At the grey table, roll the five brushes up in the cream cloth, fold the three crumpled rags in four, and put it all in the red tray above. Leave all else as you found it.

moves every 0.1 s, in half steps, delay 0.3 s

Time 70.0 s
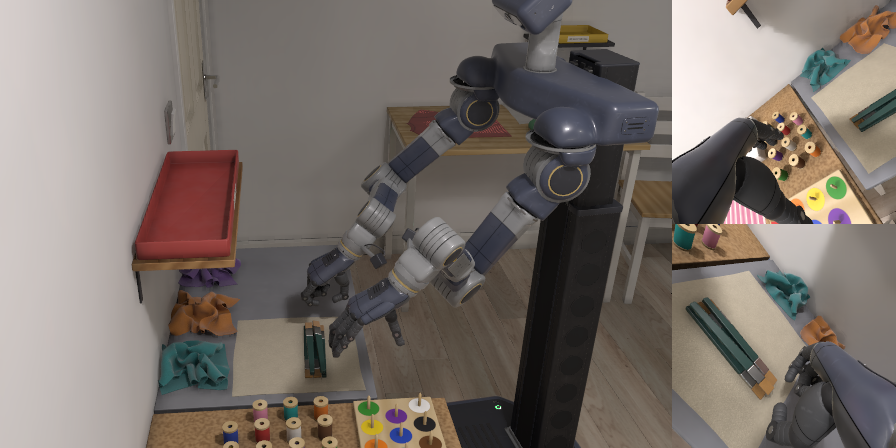C527 R496721591497599512406501465017t517525606i517570608m506544574r490540566l479539560e534684671 L515693511500600500600500509096t515512623i521394624m504394625r487393622l472396602e564691563

R519480587492474495500e558504593
R519480587492474495500i500501500e561496589
R519480587492474495500t500499500e561486585
R515484566494480495500
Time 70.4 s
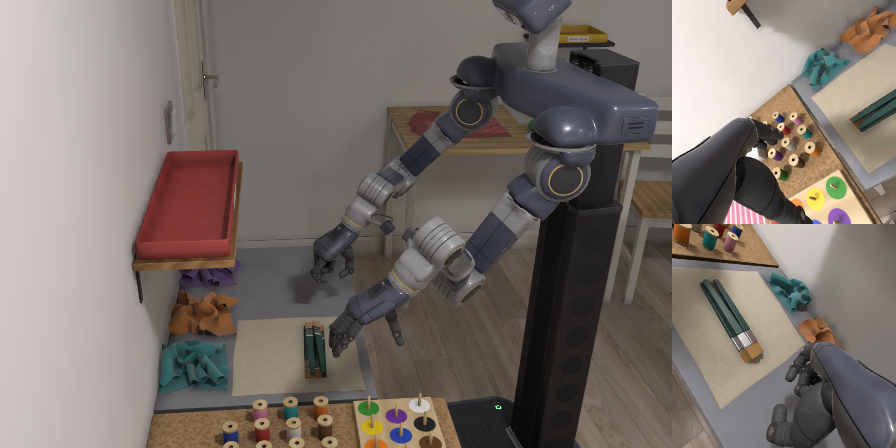C527 R499717607498600505414501449019t517523607i517570608m506544574r490540566l479539560e543686688 L515693511500600500600500509096t515512623i521394624m504394625r487393622l472396602e564691563

R507492531
R501498508
R500500500500500500500
hold
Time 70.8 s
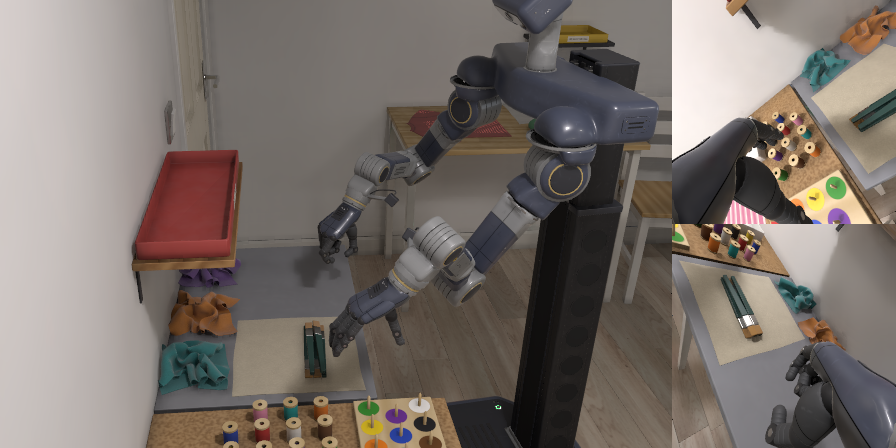C527 R503713622500600500424500435020t517522606i517571608m506544574r490540566l479539560e556684707 L515693512500600500600500509096t515512623i521394624m504394625r487393622l472396602e564691563

hold
B502503498
B508512494
B517525488
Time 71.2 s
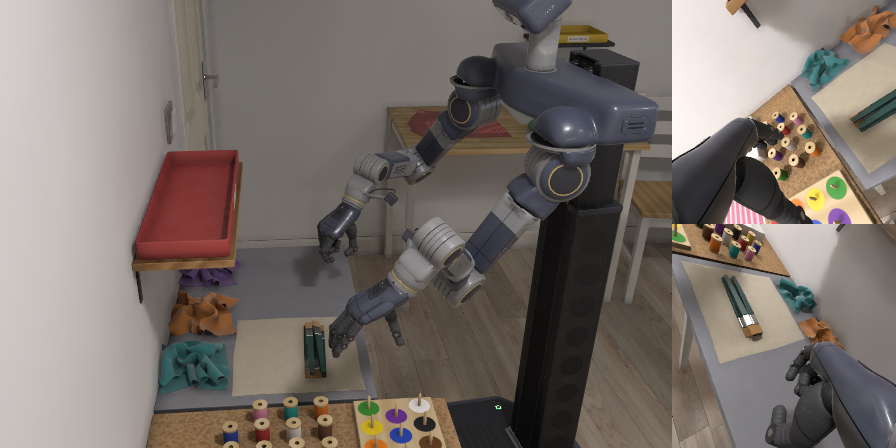C527 R503713622500600500424500435020t517522606i517571608m506544574r490540566l479539560e556684707 L515693511500600500600500509096t515512623i521394624m504394625r487393622l472396602e564691563

B525536483
B530543479
B532546477
B531545478
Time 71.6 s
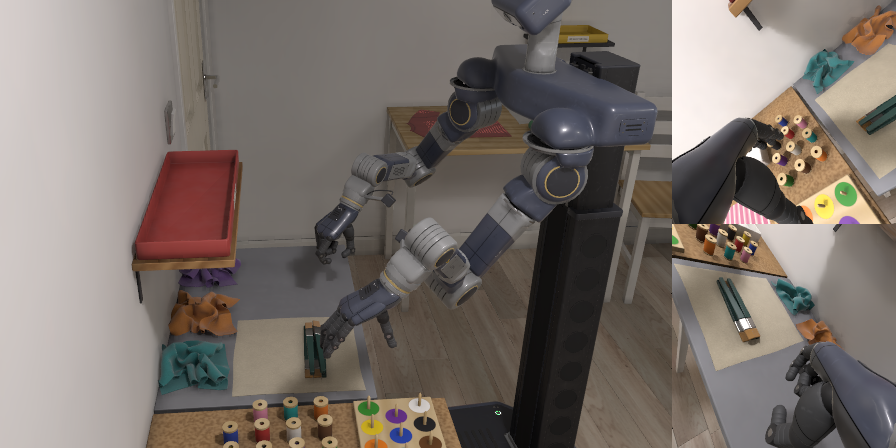C527 R500713618500600499422499437020t517522606i517571608m506544574r490540566l479539560e555684702 L509692507500600500600500506096t515512623i521394624m504394625r487393622l472396602e560691559

B527539481
B520530485
B512519490
hold
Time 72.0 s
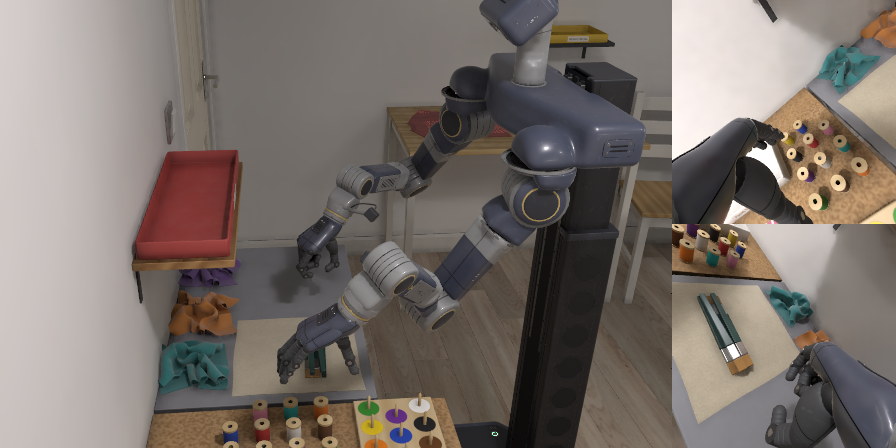C527 R490713602500600500418500443020t517522606i517571608m506544574r490540566l479539560e552684684 L492694491500600500600500500096t515512623i521394624m504394625r487393622l472396602e547691541

hold
hold
hold
hold
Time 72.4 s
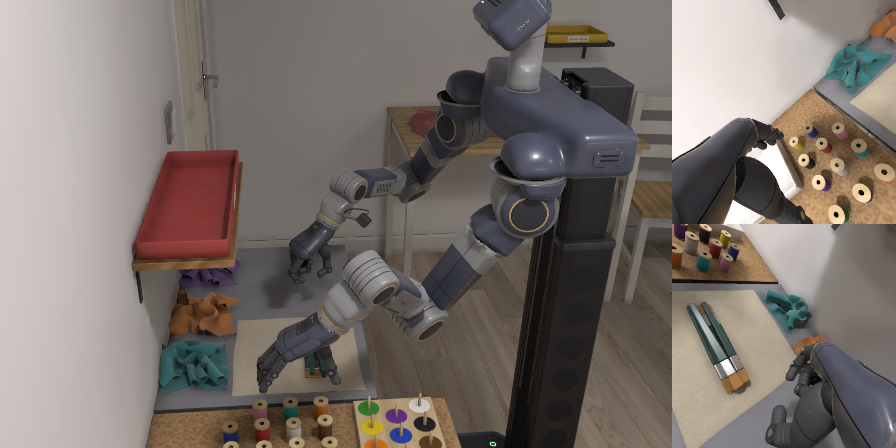C527 R486713598500600500417500445020t517522606i517571608m506544574r490540566l479539560e550684676 L486693486500600500600500497096t515512623i521394624m504394625r487393622l472396602e541691533

hold
hold
hold
hold
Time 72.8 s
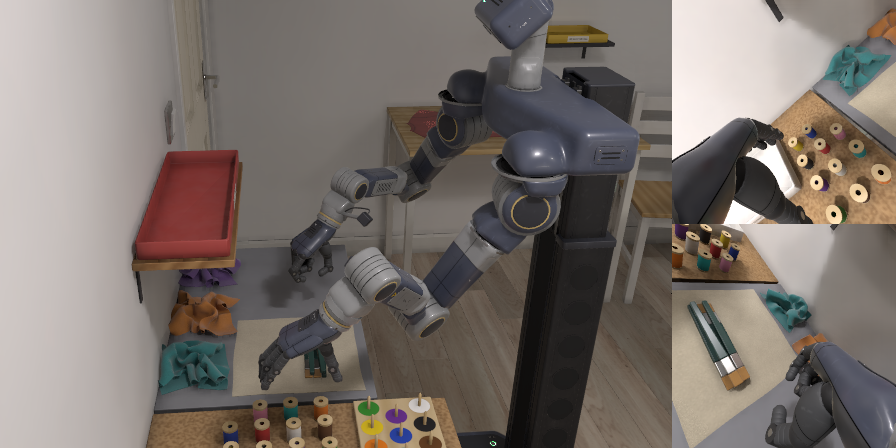C527 R487713598500600500417500445020t517522606i517571608m506544574r490540566l479539560e550684676 L486693487500600500600500497096t515512623i521394624m504394625r487393622l472396602e541691533

Rt500499502i499502503
Rt500493511i498511512
Rt502481517i498523516
Rt499471514i499529511
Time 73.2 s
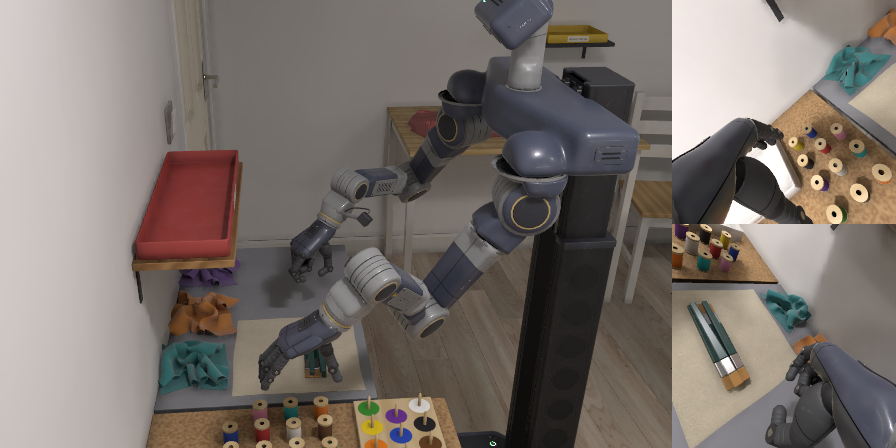C527 R487713598500600500417500445020t517522606i517571608m506544574r490540566l479539560e550684676 L486693487500600500600500497096t515512623i521394624m504394625r487393622l472396602e541691533

Rt499475506i501518504
Rt498486500i501509499
Rt498494498
hold
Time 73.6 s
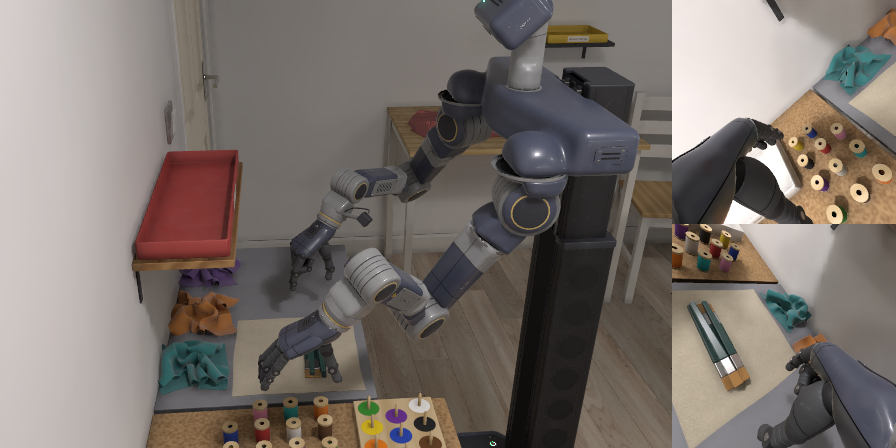C527 R487713598500600500417500445065t517493625i515603625m506544574r490540566l479539560e550684676 L486693487500600500600500497096t515512623i521394624m504394625r487393622l472396602e541691533

hold
Lm500502500
Li498500500m500519499r500511501l500502501
Li496500500m500544485r500542494l502524507
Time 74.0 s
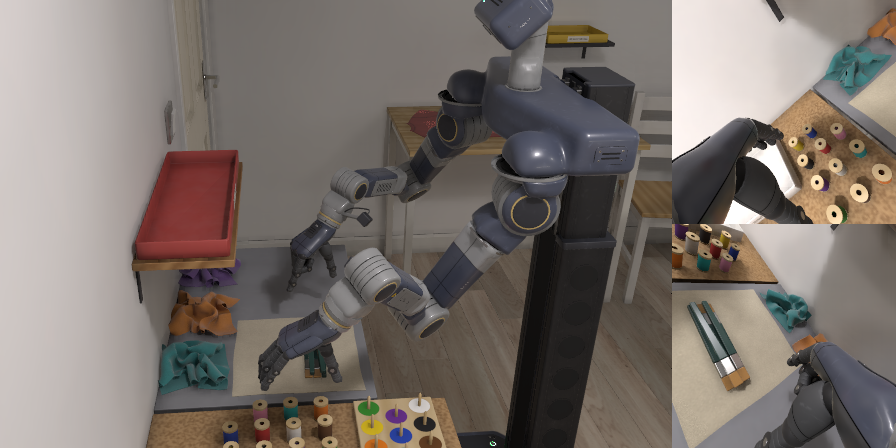C527 R487713598500600500417500445072t515488623i515605624m506544574r490540566l479539560e550684676 L486693487500600500600500497096t515512623i521394624m504394625r487393622l472396602e541691533

Li495500500m501554462r502563467l506554496
Lm502540457r503550448l507560468
Li498500500m502517470l505537455
Lm501504488l501510466
Lm500501494l500500486
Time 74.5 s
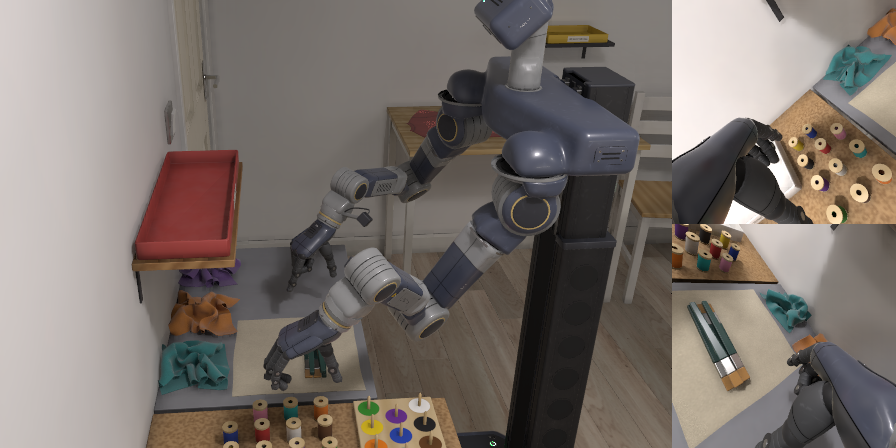C527 R487713598500600500417500445072t515488623i515605624m506544574r490540566l479539560e550684676 L486693487500600500600500497080t515512623i517394624m504440608r488439612l474425609e541691533

Lm500500495r500499495l500499494
R508502498502494502500t500514502i500492502 L508504512498508502500t500492501i500508501
R516504494504484506500t500518502i500489502 L520512532494520502500t500488501i500511501
R524506490506478508500t500516501i500488501 L528516546492528504500t500487501i500512501
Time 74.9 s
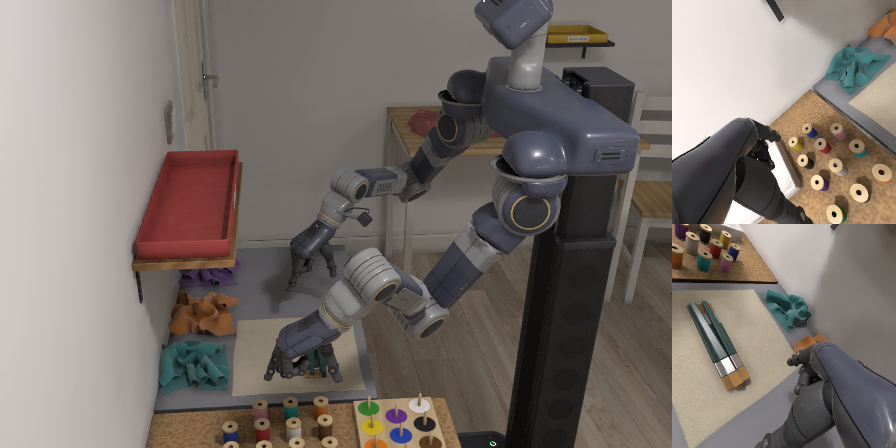C527 R487713598500600500417500445072t515488623i515605624m506544574r490540566l479539560e550684676 L486693487500600500600500497072t515512623i515395624m506457577r490461570l478462563e541691533

R526508490506476508500t500511500i500489500 L530518550492530504500t500487500i500514500
R526508492506474508500t500512500i500490500 L528518550492532504500t500487500i500514500
R524508492506474508500t500514500i500490500 L528518550492532504500t500487500i500512500
R524508490506476508500t500512500i500490500 L528520550492532504500t500488500i500512500
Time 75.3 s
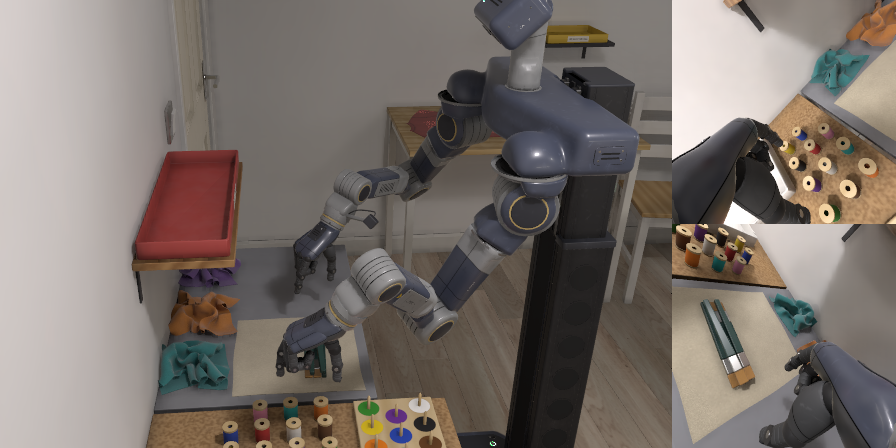C527 R489714597496600503423499437050t515504625i515594626m506544574r490540566l479539560e551683678 L489695493498600496599501485055t515501624i515406625m506456574r490460566l479461560e547694535

R526508490506476508500i500490500 L530520550492532504500t500490500i500505500
R526508492506476508500t500501500i500495500 L530518550492530506500t500493500i500505500
R524508492506476508500t500501500i500494500 L528518548492530506500t500498500i500504500
R524508492508476508500t500503499i500494499m500500499l500500499 L530518548492532504500t500501500i500501500
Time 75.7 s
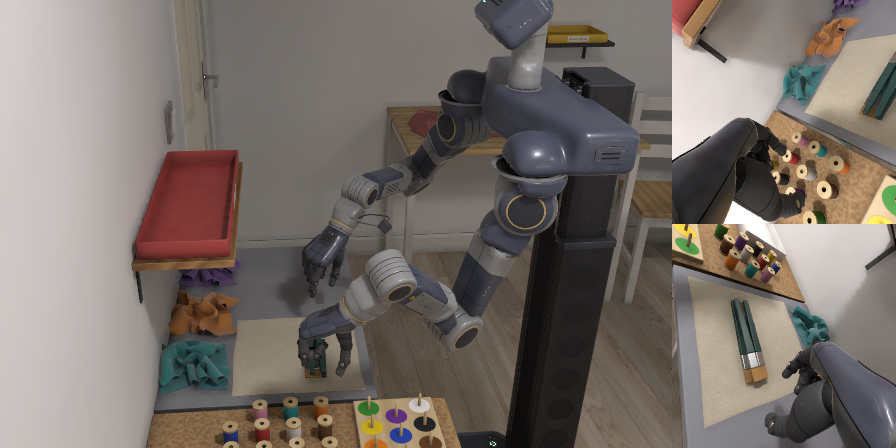C527 R494716595489599506436498423028t515519625i515580626m506544574r490540566l479539560e552681681 L495700504493599490592502461031t515485624i515423625m506456574r490460566l479461560e560700536

R524508492506476508500t500501500i500497500m500499500l501500500 L530520548492532504500t500493499i500508499m500500499r500500499l500500499
R522510492506476510500i500499500m500500501 L528520548492530504500t500498500i500501500m500500501r499500500
R522510492506476510500m500500501 L526522546492530506500t500492499i500508499m500500499r500500499
R520510494504476510500 L526524542492532508500t500502500i500498500m500500501r500500501
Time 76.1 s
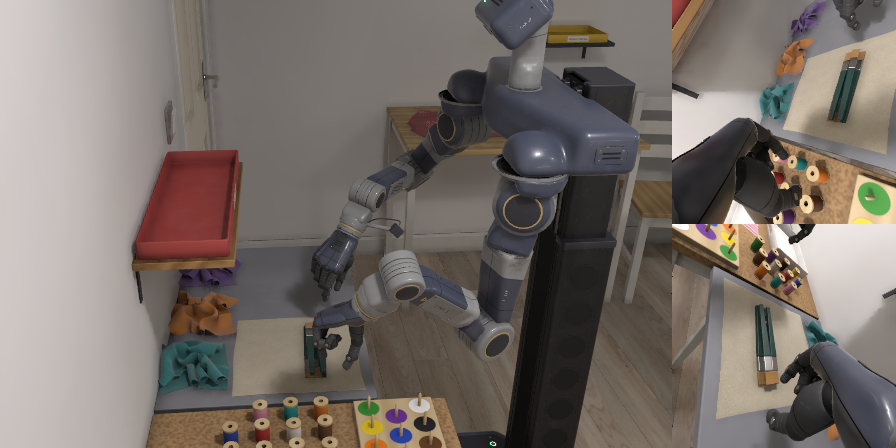C527 R500718594481598509454499411020t515523624i515571625m506544574r490540566l478539559e551677684 L502704516486598485578502438023t515480624i516428625m506457574r490460566l479461560e579704532

R518512496502478510500 L524528536494532510500l501500501
R516514498502478512500 L520532530494532510500
R514514498502478512500 L516536526496532512500
R512514498502478512500 L516536526496532514500r500500499
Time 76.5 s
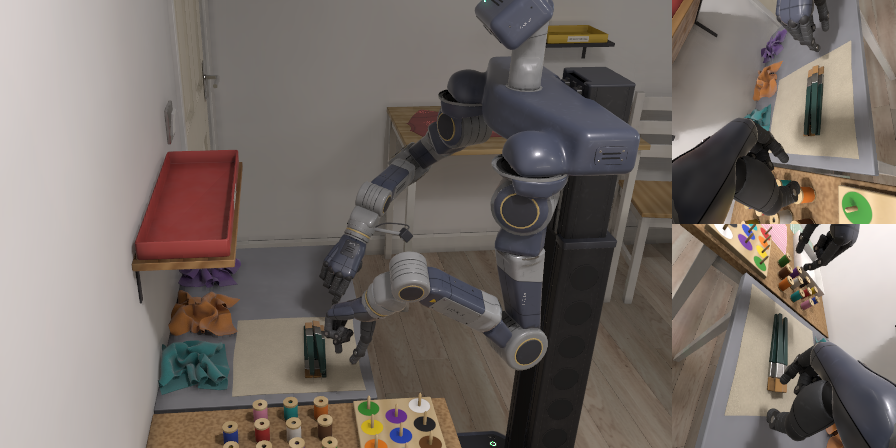C527 R503720592473596508469499405021t515522625i515572626m506543574r490540566l479539560e551674686 L506709525479596483564501423014t515474624i516433625m506457573r490460566l478461559e590704527

R512516500502480512500 L516538524496530514500e550484464
R514516500502480514500 L516536526494530512500e540484466
R514514500502478514500 L516536524494532512500
R512514500502478512500 L516536524496532514500
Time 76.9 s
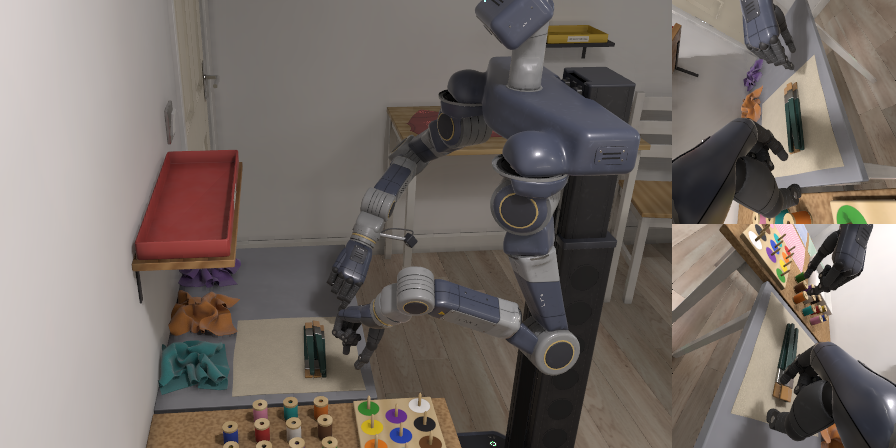C527 R506724592462592504487499401021t515522625i515572626m506543574r490540566l479539560e551670689 L510717532465593486540502409020t515478624i516429625m506457574r490460566l479461560e605700518

R512516498500480512500 L516538526496532514500
R510512500500484510500 L514528520496524510500
R506504500 L508512508498512504500
hold
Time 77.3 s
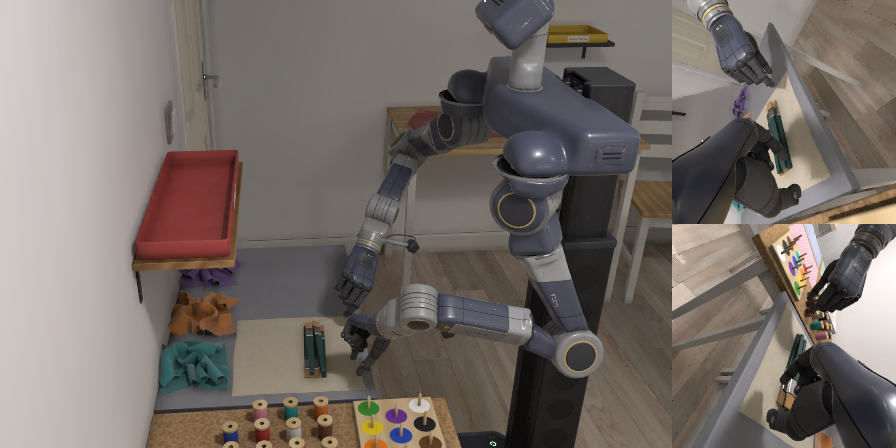C527 R508727591454589499501500400021t515522625i515572626m506543574r490540566l479539560e550667691 L512724537455589492520501402020t515478624i516429625m506457574r490460566l479461560e610698514

hold
hold
hold
hold
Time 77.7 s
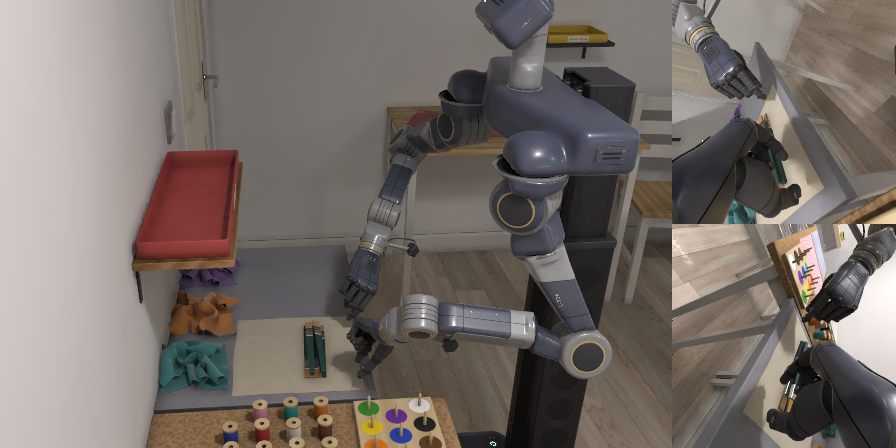C527 R509728591450586496509500400021t515522625i515572626m506543574r490540566l479539560e550665692 L513728540450587495509500400020t515478624i516429625m506457574r490460566l479461560e612696512

R502500498
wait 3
R502506500 L502506500
R502512500 L502514500
R502514500 L502518500
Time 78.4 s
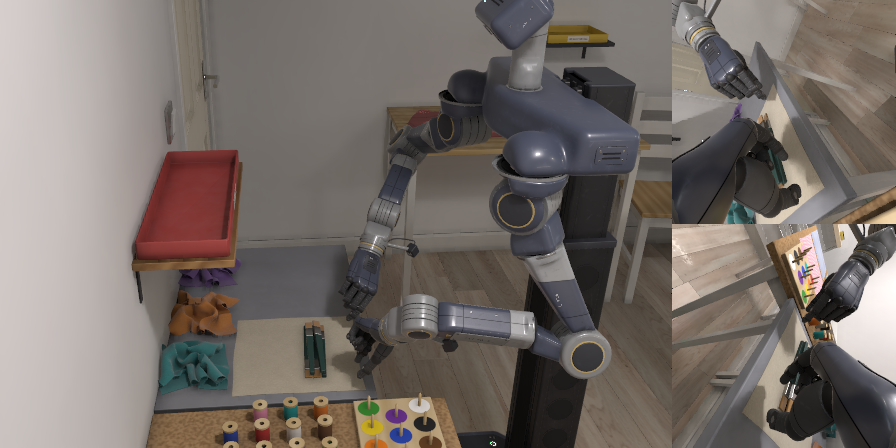C527 R509728591450587496508500400021t515522625i515572626m506543574r490540566l479539560e550666692 L513728540450587495509500400020t515478624i516429625m506457574r490460566l479461560e612696512

R502514500 L502518500
R502514498 L502516500
R502514500 L502512498
R502510500 L502508500
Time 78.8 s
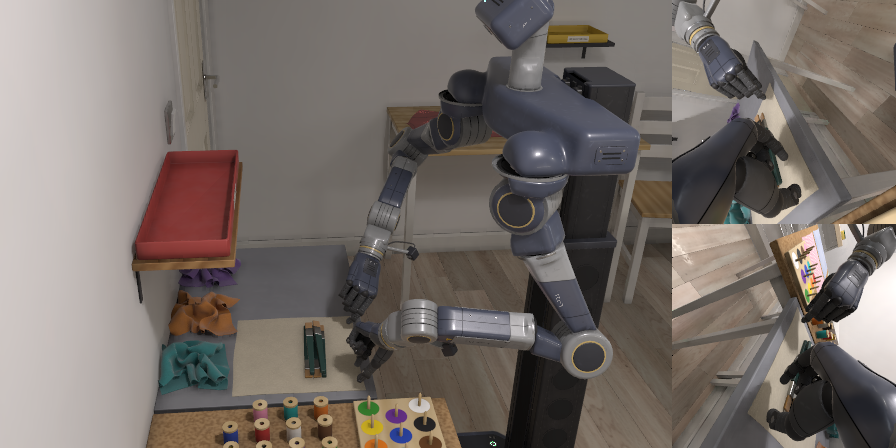C527 R509731591450587496508500400021t515522625i515572626m506543574r490540566l479539560e550667691 L513732540450587495509500400020t515478624i516429625m506457574r490460566l479461560e613696511

R502506500 L502506500
R502506500 L502504500
R502506500 L502504500
R502506498 L502504500
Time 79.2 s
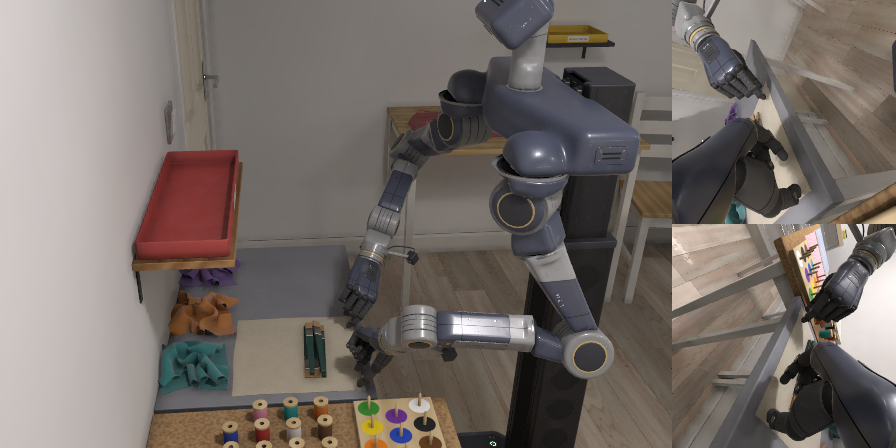C527 R509734591450587496508500400021t515522625i515572626m506543574r490540566l479539560e551668691 L513734540450587495509500400020t515478624i516429625m506457574r490460566l479461560e613696511

R502506500 L502504500
R502504500
hold
Rt501501500
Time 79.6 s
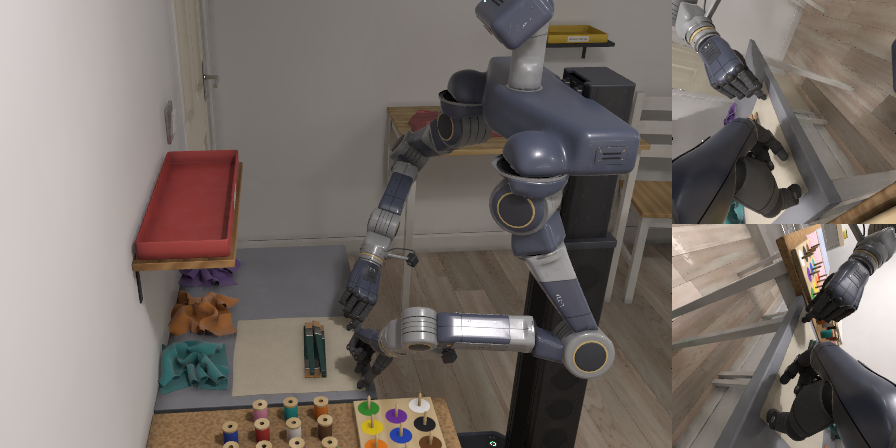C527 R509735591450587495508500400021t515522625i515571626m506543574r490540566l479539560e551669690 L513735540450587495509500400020t515478624i516429625m506457574r490460566l479461560e613696511

hold
L502500498
hold
Ri500500499 L502502500
Lt500497500i500502500l500500499
Rt501502500i500499500 Lt500493499i500506499m500500497r500499498l500500498
Rt502508498i501493499m500500499l500500499 L500502500t501487498i501512498r500500497l500500497
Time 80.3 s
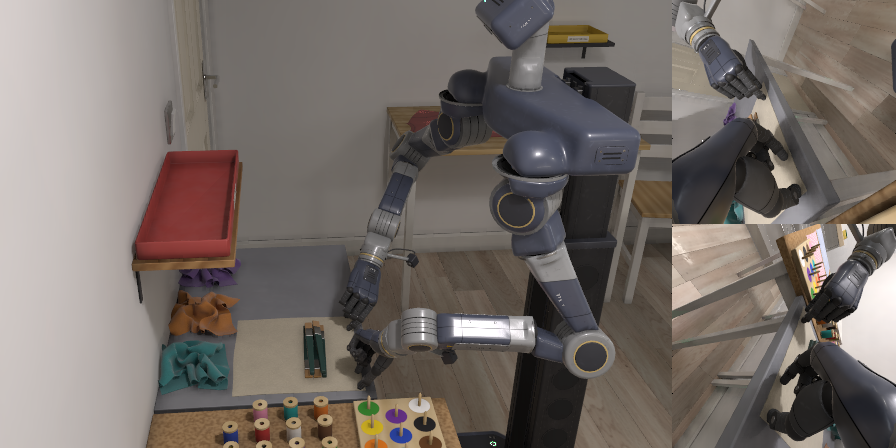C527 R509735591450586495508500400021t514522625i515571626m506543574r490540566l479539560e551669690 L514735540450587495509500400020t515478624i516429625m506457574r490460566l479461560e613696511

R500502498t502515496i501486497m500500497r500500497l500500497 L500502502t502481495i502518495m500500497r500500497
R500502496t503521494i503479494 Lt502483495i502517495m500500497r500500497l501500497
R502500496m500500497r500500497l501500497 L502500504t502488496i502511496m500500497r500500497
R502498496t501508499i501493499m500500497r500500497l501501498 L502500504t499513504i498488504m500500502r500500502l500500502
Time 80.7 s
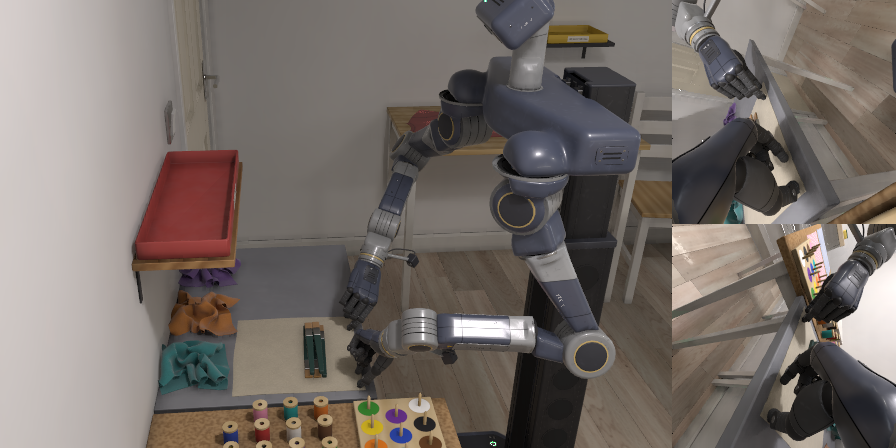C527 R509735591450586496508500400018t514524624i515570625m506543574r490540566l479539559e551669690 L513735540450587495509500400011t515471623i516434624m506457572r490460564l479461558e613696511

R502498496t500502501i500499501m500500497l501501498 L502498504t499513505i498487505m500500505r500500505l500500504
R502498494t500504499i500496499m500500497r500500497l500500498 L500500504t499507503i498493503m500500504r500500504l500500503
R502500494t499492503i498508503m500500505r500500505l500499504 L500502504t500495499i500505499m500500499r500499499l500500499
R502500496t499490504i498509504r500500505 L500502504t501485496i502513496m500500497r500500497
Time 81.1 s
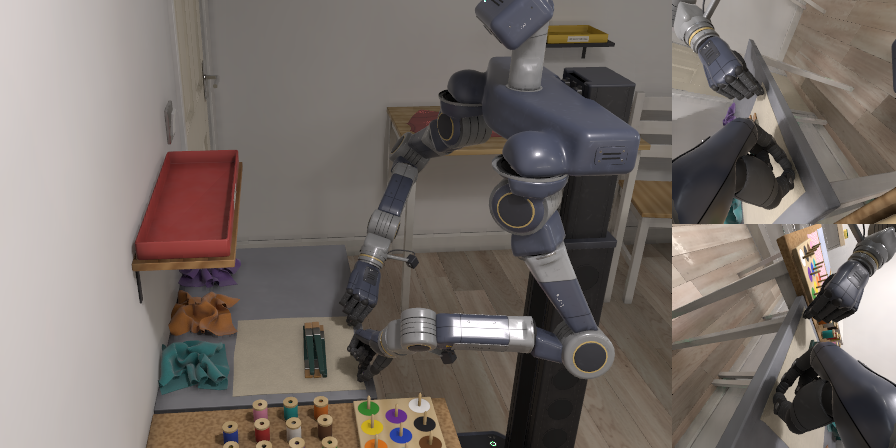C527 R509735590450587496508500400000t517541620i518553621m506543570r490540561l479540555e551670690 L513735541450587495509500400000t516463622i517442623m506457571r490460563l479461557e613696511

R502500496t499493503i499506503r500500505 L502502504t502484495i503515495m500500497l501500497
Rt500504500i500499500m500500501r500501501 Lt502487495i502512495m500500497r500500497
R502502498t501514496i501490496m500500497r500501498l500501498 L502500502t501495499i501504499m500500497l501499498
R502502496t502519494i502485494r500500497 L500500504t500498500i500501500m500500497r500500497l500500498
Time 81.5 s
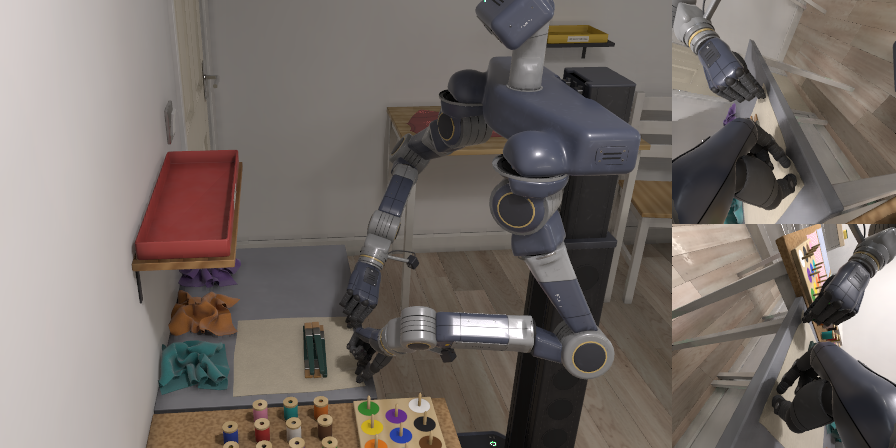C527 R509735589450587495509500400000t515536623i516558624m506543573r490540564l479539558e551670689 L513735542450587495509500400000t515462622i516444623m507457571r490460564l479461557e613696511

R502500496t502515494i502487495m500500497r500500497l501500497 L500500504t500499500m500500497r500500497l500500498
R502500496t501507497i501494498m500500497r500500497l501500498 L502500504t500495498i500504499m500500497l500500498
R502500496t501504498i501497499m500500497r500500497l501500498 L502500504t501492497i501506498m500500497r499499498l500499498
R502500496t501506498i501494498m500500497r500500497l500500498 L500500504t501491497i501507498r499499498
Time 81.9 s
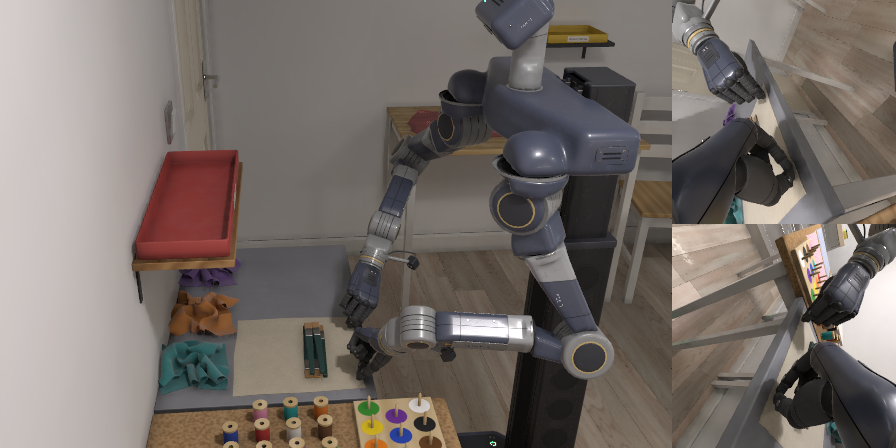C527 R509735588450587496508500400000t515543622i517553623m506543571r490540563l479540557e551671688 L513735542450587495509500400000t515459622i517447622m507457567r491460560l479460554e613696511

R502500496t500496503i499505503m500500506r500500505l500499504 L500500504t501490496i501508497m500499498l500499499
Rt500498503i499504503 Lt502488496i502510496r500499499l500499499
Rt500501501i499502502 L502500502t500503503i499495503m499500510r500501509l500502508
Rt500504500i500499501 Lt500502503i499496503
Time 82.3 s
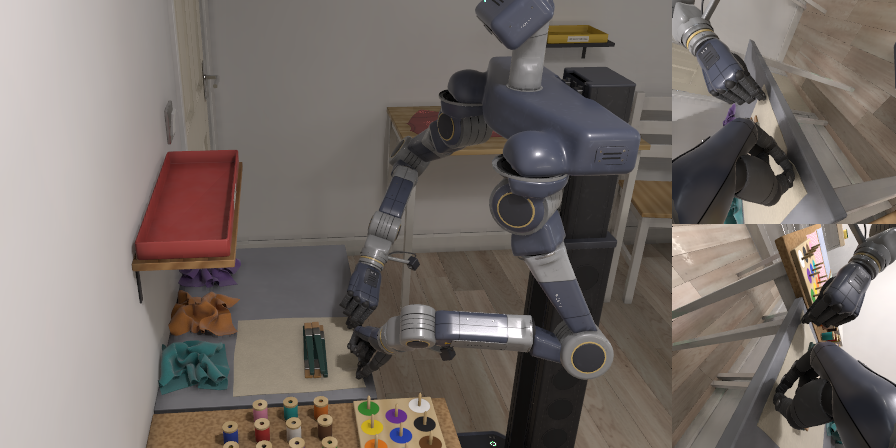C527 R509735588450587496508500400000t515542622i517552623m506543568r491540560l479540555e551672688 L513735543450587495509500400000t515458622i517448623m507456564r490459557l479460552e613696511

Rt500506500i500498501 L502502500t500499501i499498502
Ri500497500 Lt500495500i500501501
Rt501506499i501496499 Lt500494500i500502501
Ri501497499 Li500503500
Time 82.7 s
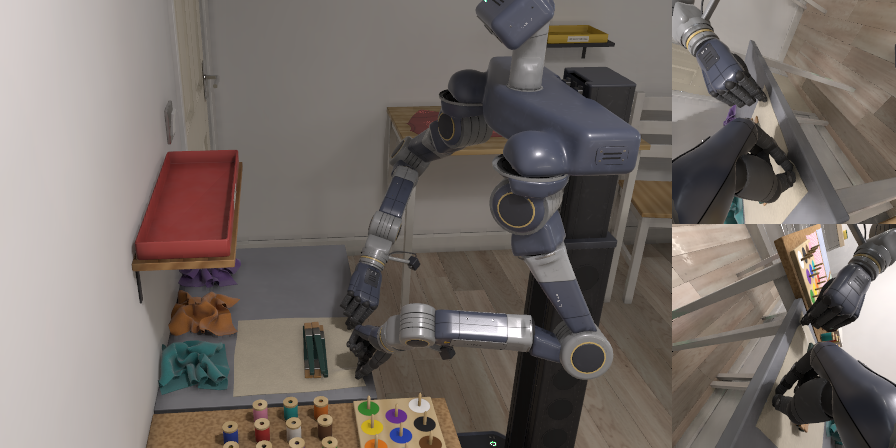C527 R509735587450587495508500400000t515541625i516553625m506543575r490540566l479539559e551672688 L513735544450587495509500400000t515461624i517447624m506457572r490460564l478461558e613696511

Rt502512496i502490497m500500498r500500499l500500499 Lt501493499i501504499
Rt502519492i503482493m500500497r500500497l500500498 Lt501493498
Rt503524489i504478489m500500497l501500497 Lt502484494i502513495m501500498r500499498l501499498
Rt503524490i504477490m500500497r500500497 Lt503476491i504521491m501500497r500500497
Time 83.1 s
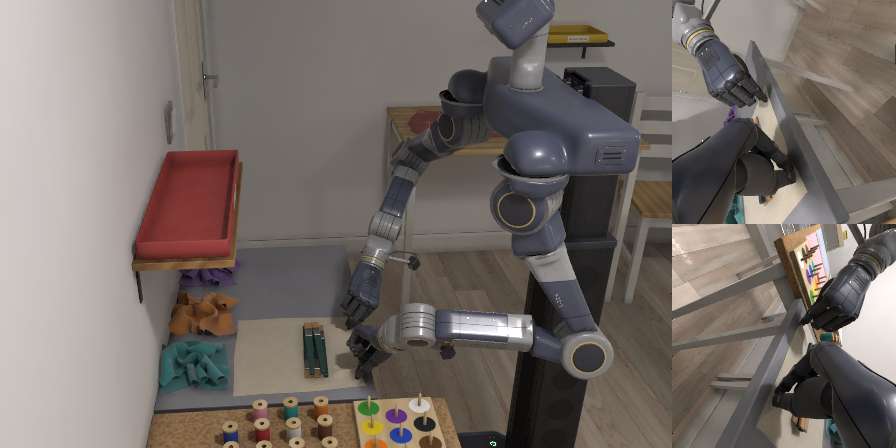C527 R509735587450586495508500400000t514541626i517552626m506543575r490540566l479539559e551672688 L513735544450587495509500400000t514459626i517448626m506456574r490460566l478461560e613696511

Rm500500497r500500497l501501497 Lt503473489i504523489m500500497r500500497l501499497
Ri504478490m500500497 Lt504474490m500500497r500500497l501500497
Rt504521492i503482492m500500497r499500497l500500498 Lt504479492i504519492m500500497r500500497
Rt504524491i504479490m500500497r499500497l500500498 Lt505476491i504522490m500500497r500500497l500500498
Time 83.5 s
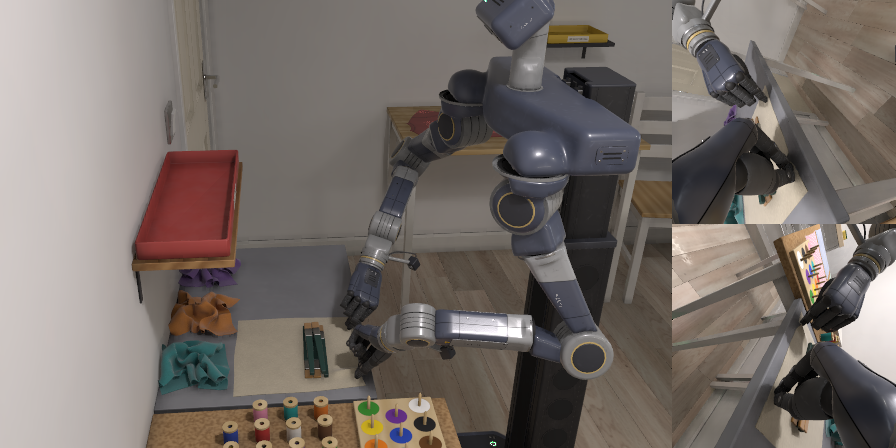C527 R509735587450586495509499400000t513543625i517551626m506544571r491540563l479539557e551672688 L513735544450587496509500400000t514458625i517449626m507456572r490460564l479461558e613696511

Rt505525490i504478489m500500497l500500498 Lt505475490i504523489m500500497r500500497l500500498
Rm500500497r500501498l500501498 Lm500500497l500500498
Rt505525490m500500497r500501498 Lt505474490m500500497r500499497l500499498
Rm500501498l500501499 Lm500500497l500499498
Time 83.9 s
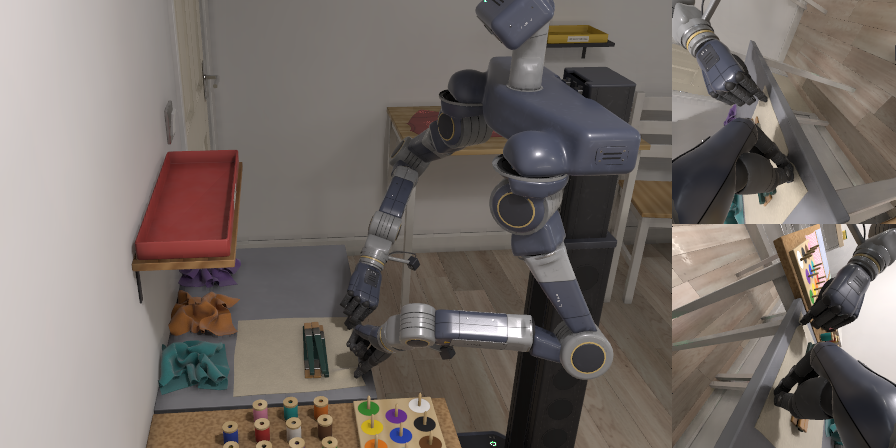C527 R509735587450586495509499400000t512543625i517551626m506544567r490540559l479540553e551672688 L513735544450587496509500400000t512457625i517449625m506456568r490460560l479460555e613696511

Rr500501499l500501499 Li504523489m500499498l500499498
Rm500501499r500502499l500501499 Lm500499498r500499499
Ll500499499
Lr500499499
Lr500499499
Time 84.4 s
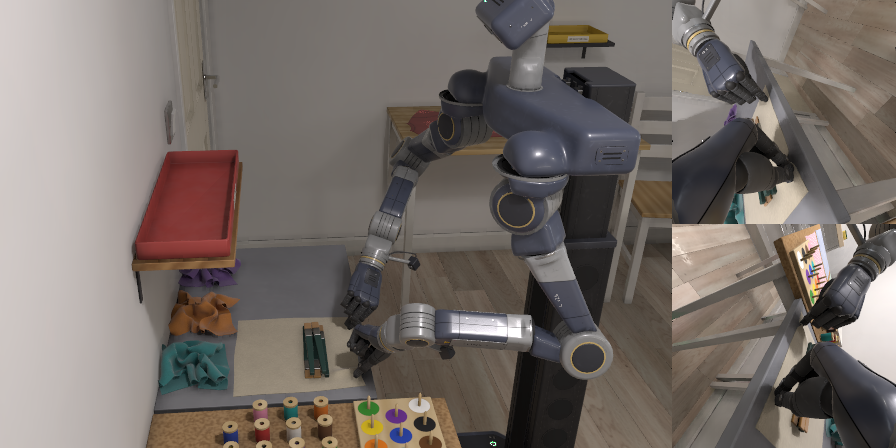C527 R509735587450587495509499400000t512543625i517551625m506545563r490542556l478541551e551672688 L513735544450586496509500400000t512457625i517449625m506455564r490459557l478459552e613696511

Lr499499499
hold
hold
Lr500499500
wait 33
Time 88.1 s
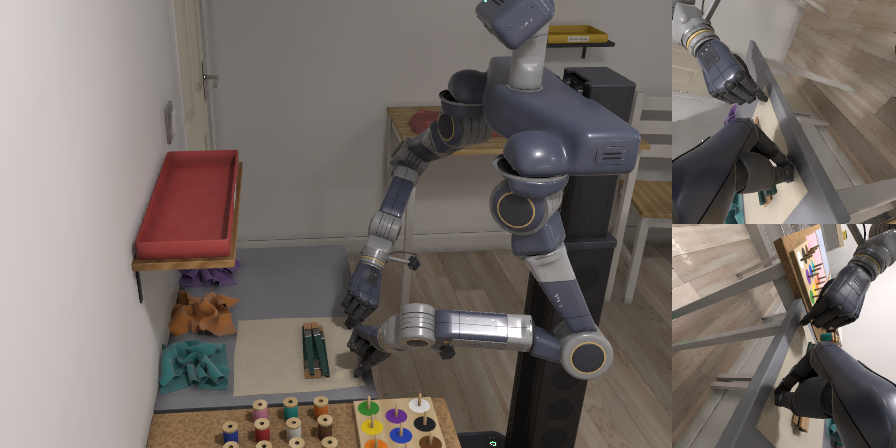C527 R509735587450587495509499400000t512544625i517551625m506545563r490543556l478542551e551672688 L513735544450587496509500400000t512457625i517449625m506455563r490457556l478458551e613696511

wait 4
R496496500502500498500 L500496498500500496500
R494490500502500494500 L498490498500500494500
R494484500500500492500 L494484498500500494500
R494482500500500492500 L494482498500500492500
R496482500502500494500 L494482500500500492500
R496482498502500494500t504513495i502487495 L496482498500500494500
